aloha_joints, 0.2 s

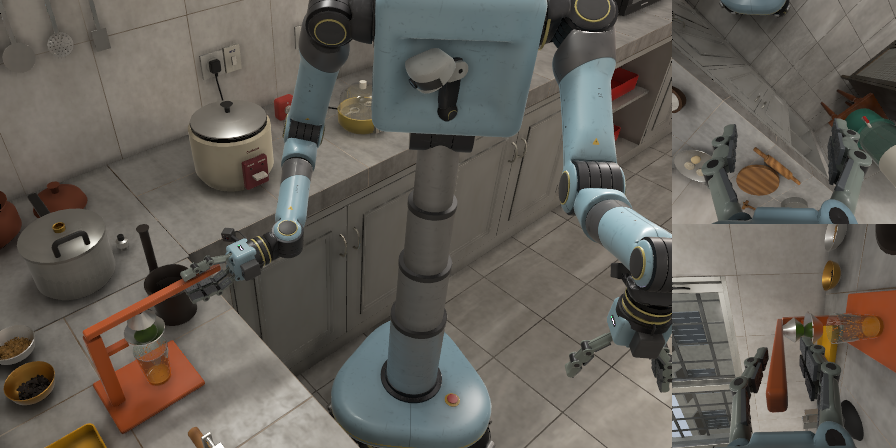R joints -20 14 101 -80 -53 10, 385 -495 222, 64 -77 -6, -5 3 -100, 42. L joints 53 0 62 0 -115 0, 614 242 334, 0 0 -100, 0 100 0, 104. Torso joints 640. Camera 1198 -109 1084, -76 -8 -64, -10 99 -1
[0.925, 0.001, 1.076, 0.000, -1.999, -0.002, 1.00, -0.356, 0.249, 1.754, -1.401, -0.928, 0.172, 0.40, 0.640]

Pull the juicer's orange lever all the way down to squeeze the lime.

[0.922, 0.001, 1.077, 0.001, -1.997, -0.001, 1.00, -0.404, 0.187, 1.801, -1.461, -0.925, 0.171, 0.56, 0.640]
